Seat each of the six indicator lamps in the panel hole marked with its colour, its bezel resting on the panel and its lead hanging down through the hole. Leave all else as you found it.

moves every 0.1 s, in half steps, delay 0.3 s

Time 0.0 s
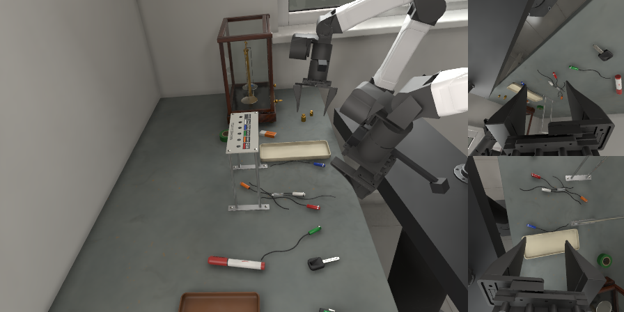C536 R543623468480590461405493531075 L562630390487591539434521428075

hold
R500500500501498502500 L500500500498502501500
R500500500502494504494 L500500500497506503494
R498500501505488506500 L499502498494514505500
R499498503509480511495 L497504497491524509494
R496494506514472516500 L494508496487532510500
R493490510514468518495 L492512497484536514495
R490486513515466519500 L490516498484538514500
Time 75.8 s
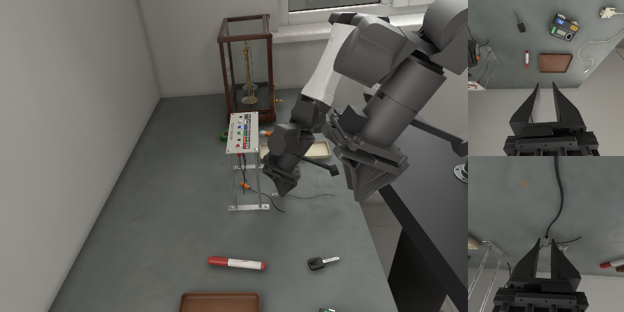C536 R516664428452588505486498401022 L537592344456590498508501400024

R500502500500500500495
hold
R498502501500500500495
hold
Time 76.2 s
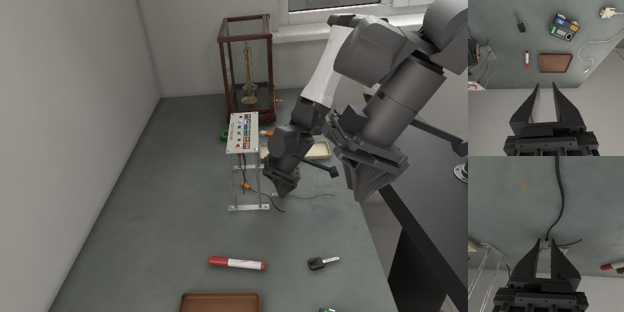C536 R516665428452588505486498401022 L537592344456590498508501400024

R499500498500500500497
hold
R498502501500500500497
hold
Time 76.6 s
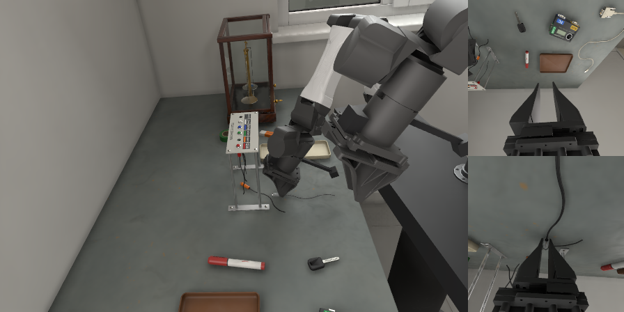C536 R516665428453588505486498401012 L537592344456590498508501400024

R500500500
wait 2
R503500501500502500500
R503496503500506500500
R508490507500510500500
R514486511500516500500
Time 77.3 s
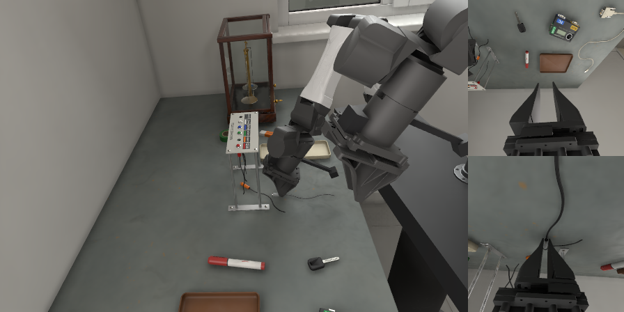C536 R516665428452588505486498401009 L537592344456590498508501400024

R520486515502524499500
R524490520502530499500
R530494524502534499500
R534496526502538499500
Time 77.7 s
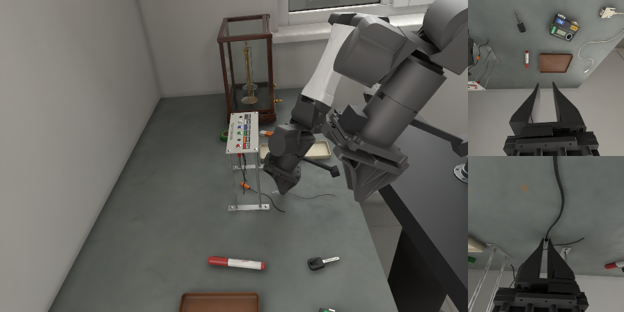C536 R517663429453588508480498402009 L537592344456590498508501400024

R534498526503542501500
R534498526503544501500
R534498526502542499500
R534500526502542499500
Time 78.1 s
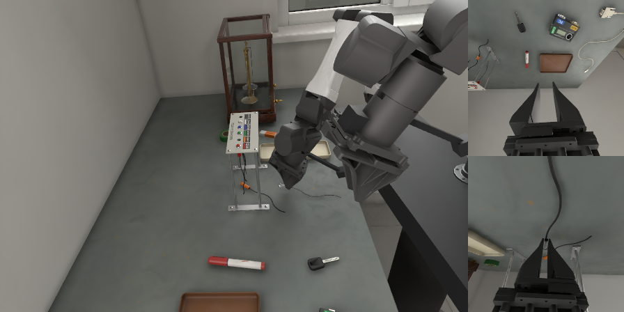C536 R522662433456588518460499408009 L537592344456590498508501400024

R535500528502542499500
R535500528503542501500
R535498528503542501500
R533500525503540501500
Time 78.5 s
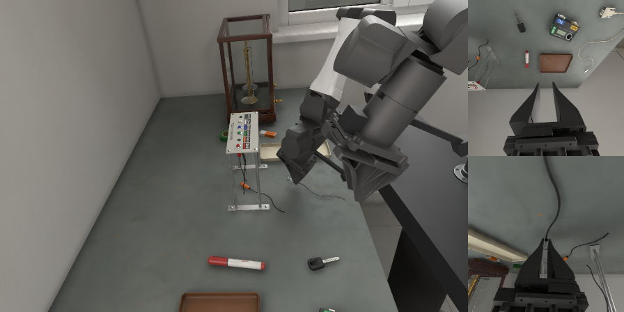C536 R529662437463588531437500423009 L537592344456590498508501400024

R528502523500536500500
R524504520500530500500
R520508515500524500500
R515512513500520500500
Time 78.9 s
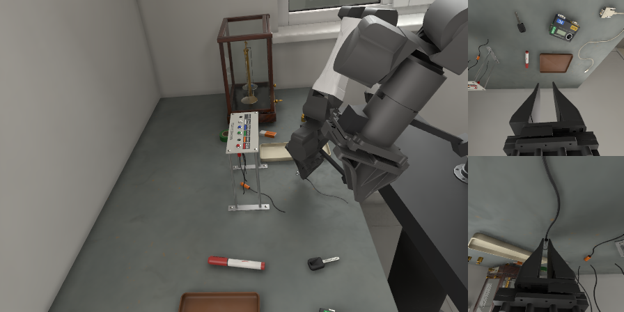C536 R535662443473587541418502442009 L537592344456590498508501400024

R512512508500514500500
R509508505500510500500
R504504505
hold
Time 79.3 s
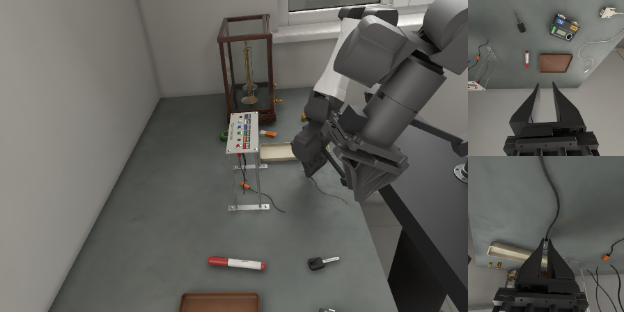C536 R539663446480587545410501457009 L537592344456590498508501400024

hold
hold
R502500499500500500517
hold
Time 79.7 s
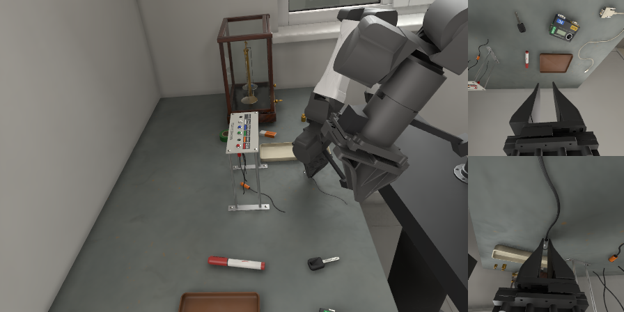C536 R540664447482587546408501461009 L537592344456590498508501400024

hold
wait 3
R501496502498502496500
R502490504494502492500
R509480505489504485500
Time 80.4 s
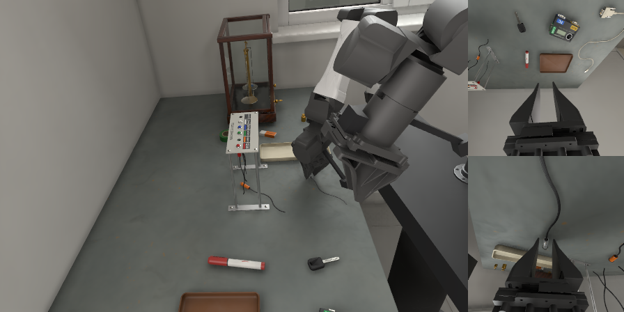C536 R540664446482587546408501461026 L537592344456590498508501400024

R514470507484504479500
R525464506477504473500
R532462503472504471500
R539468500468504473500
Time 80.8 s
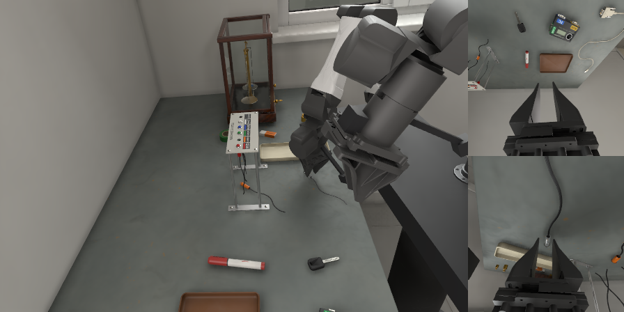C536 R541662447488590542408506462026 L537592344456590498508501400024

R542474496467504475500
R543480494466502478500
R541486495462502480500
R534492498462502484500
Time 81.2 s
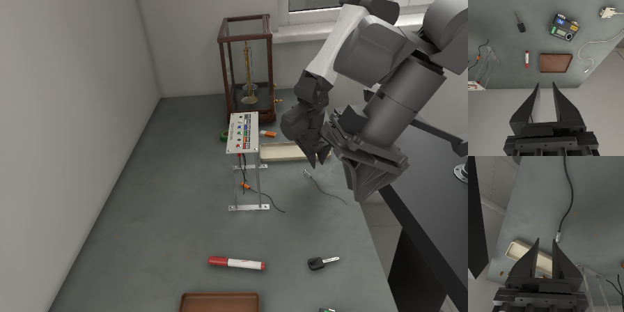C536 R547656448506597525408515463026 L537592344456590498508501400024

R522496501459504488500
R502500505458504490500
R480506509458504495500
R454510514460504498500
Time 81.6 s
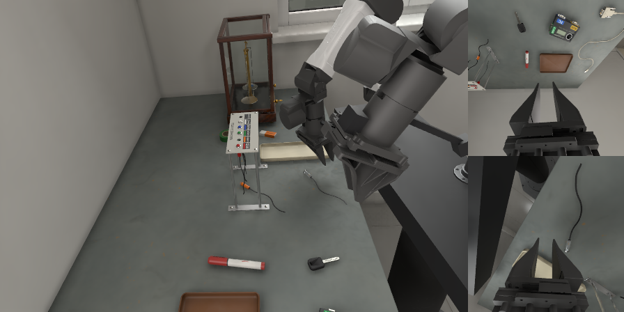C536 R554653447519598501410518460026 L537592344456590498508501400024

R435516516465502500500
R429518512472502502500
R435516507479502503500
R451514502
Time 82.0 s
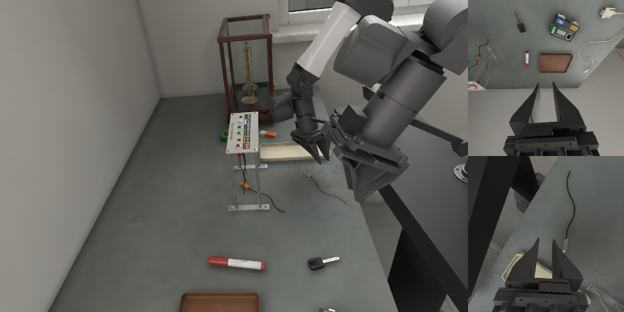C536 R549654449522594475409510459026 L537592344456590498508501400024

R470510501494500501500
R485506500496500502500
hold
R497502499
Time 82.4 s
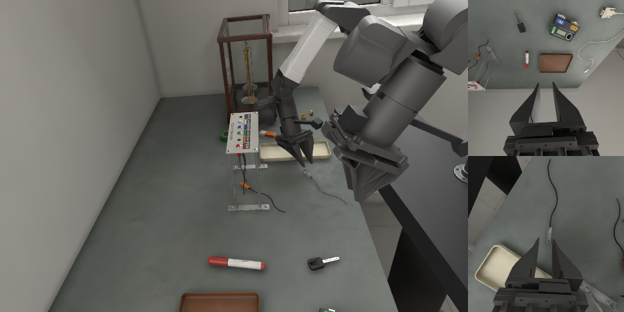C536 R538657450520591464409505460026 L537592344456590498508501400024

hold
R499500498500500500497
R500508500
R499516503498502501500
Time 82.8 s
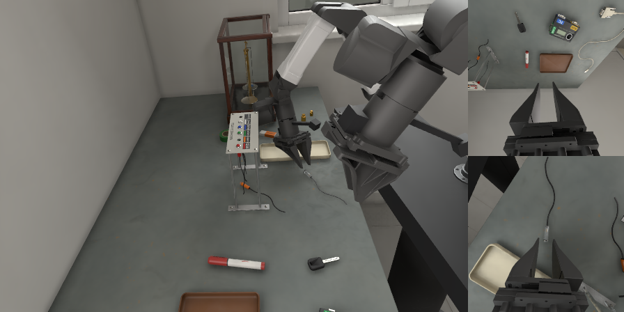C536 R537658450520591463409504460026 L537592344456590498508501400024

R500524500
R500526500498500501497
R498524501
R499518503
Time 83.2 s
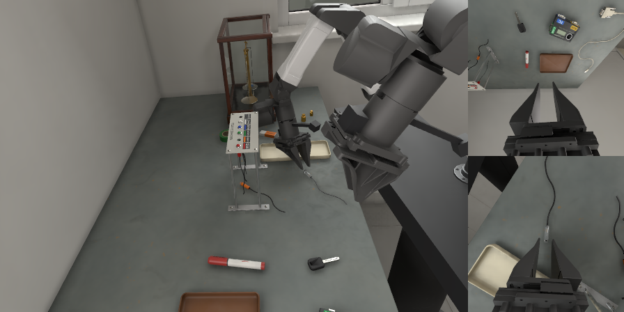C536 R537660451520591463408503460023 L537592344456590498508501400024

R500510500
R500504500
R500504500500502500495
hold
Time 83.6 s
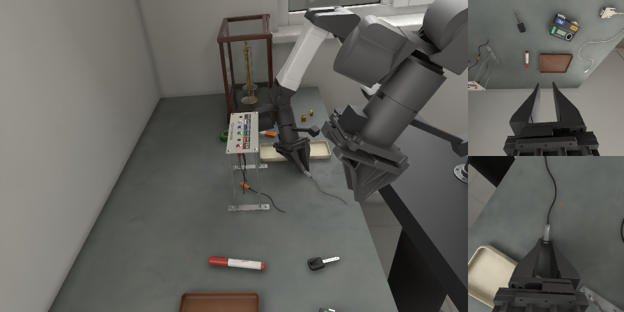C536 R537664451519591462408503460020 L537592344456590498508501400024

R498504501500500500495
hold
R498504501501500502497
hold
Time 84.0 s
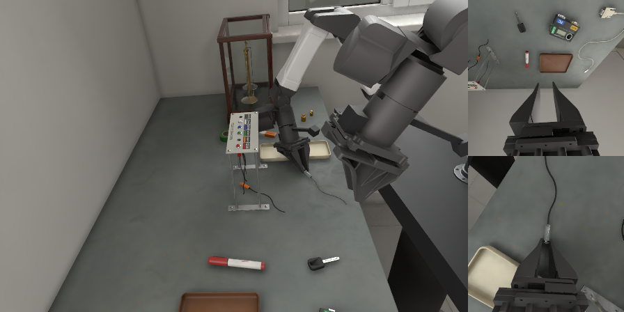C536 R537664451520590462408503460012 L537592344456590498508501400024

R499504503503500501497
R499504503502500499497
R496504502503500501497
R496504502501500502497
R497504503501500502497
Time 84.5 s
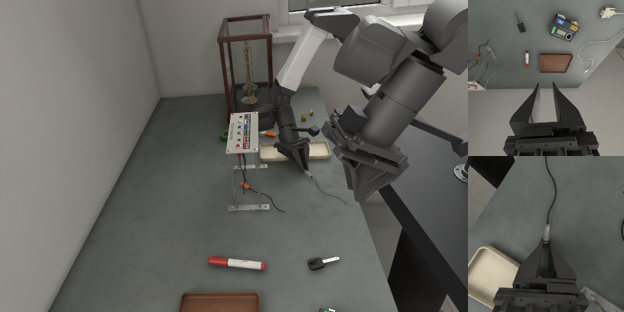C536 R537664451520590462408503460012 L537592344456590498508501400024

R499504503503500501497
R498504501503500501505
hold
R497502503
R501492506502498504500
R504478509502496505500
R509458516504490514500
R512440523504484523500
R516426526504480529500
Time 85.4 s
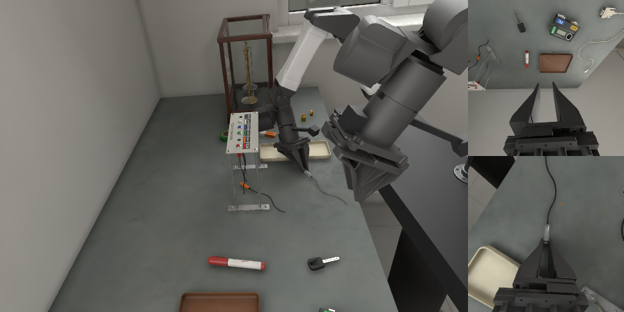C536 R537663451520590462408503460012 L537592344456590498508501400024

R516418526505476531500
R511410526508476532500
R505404526508476532500
R502400523508476533500
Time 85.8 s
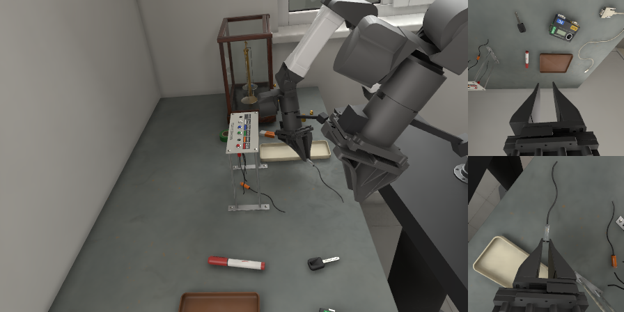C536 R539653454511593465413492452012 L537592344456590498508501400024

R497400523508476533500
R492398521510476533500
R484396518512476532500
R478396514512476532500
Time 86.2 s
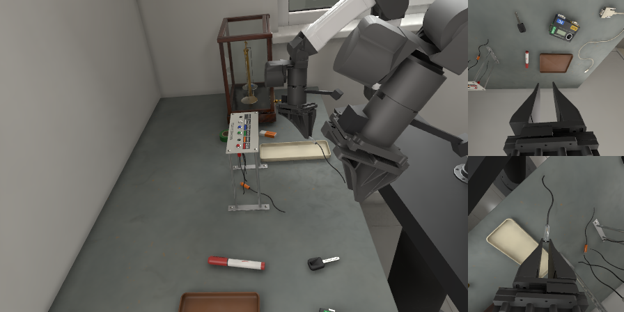C536 R540635459495595470425477438012 L537592344456590498508501400024

R472398510512478532500
R468398506513478534500
R460398505515478533500
R455400503515478533500
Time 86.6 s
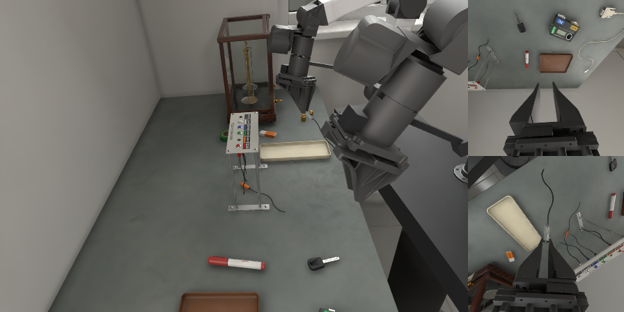C536 R537616462479594474442467426012 L537592344456590498508501400024

R450406501517480532500
R443410499517480534500
R436416498517482534500
R432422495519482533500
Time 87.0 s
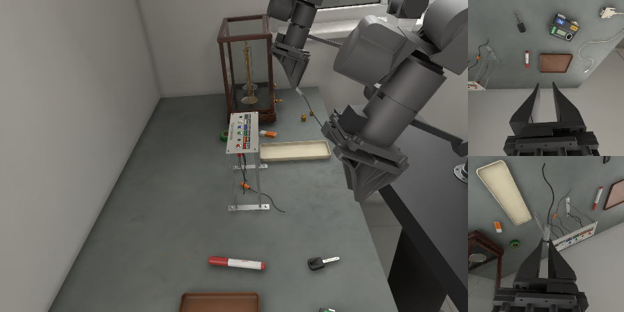C536 R529597463462590478461463416012 L537592344456590498508501400024

R431428494519482533500
R429436493519484533500
R422444493520484535500
R419456495522486534500
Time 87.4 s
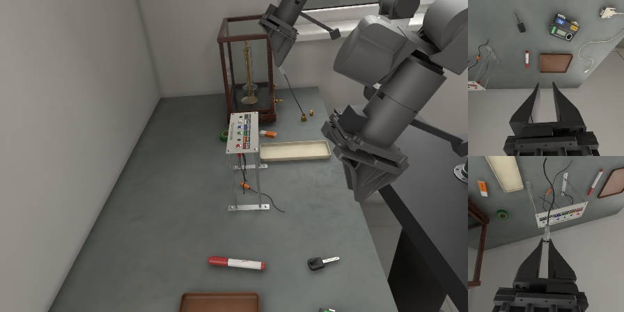C536 R517580463445581482480466408012 L537592344456590498508501400024

R421466494521488532500
R432478495519490529500
R441486496515492524500
R451496498513494520500
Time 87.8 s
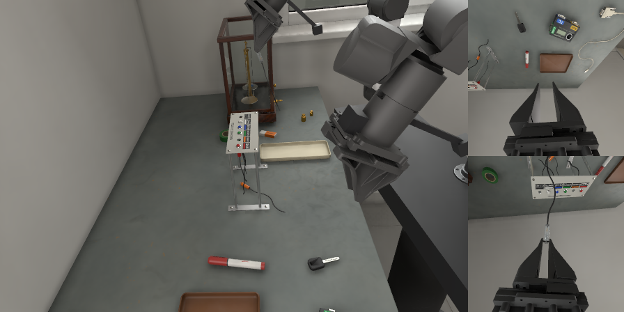C536 R503570461430570485496476403012 L537592344456590498508501400024

R460502498512496517500
R469506499510496513500
R478504499507498510500
R487502501
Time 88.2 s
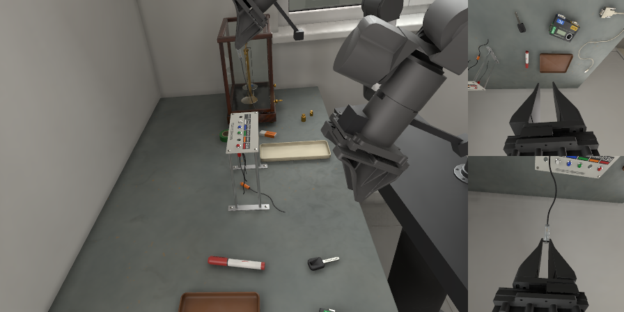C536 R492567460420559488505487401012 L537592344456590498508501400024

hold
hold
hold
hold
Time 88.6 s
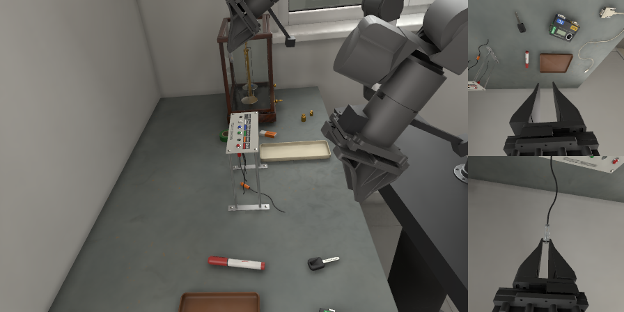C536 R487568460417554490507492401012 L537592344456590498508501400024

R493504503
R485512507
R481518506
R483524506500500500500
R489524500
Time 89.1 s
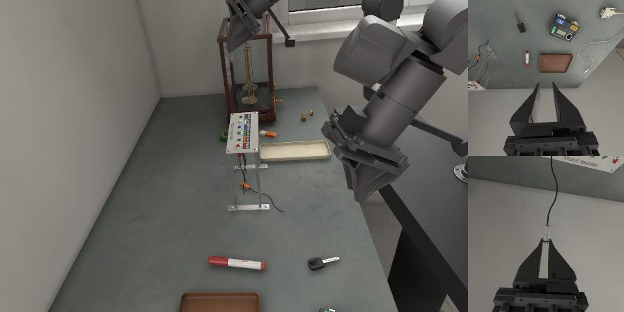C536 R487568461417554490507492401012 L537592344456590498508501400024

R498526495
R503526492
R507524490
R506514493
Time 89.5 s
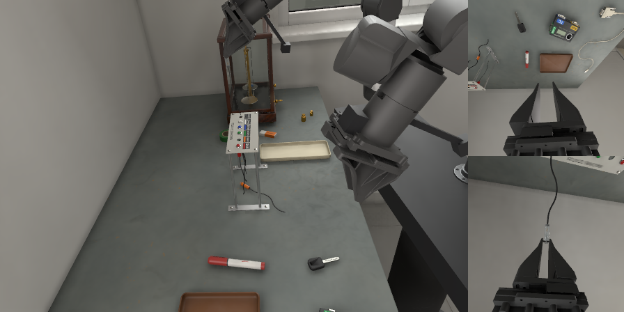C536 R484572461417554490507492401012 L537592344456590498508501400024

R503506497
hold
hold
R502510499499500503500
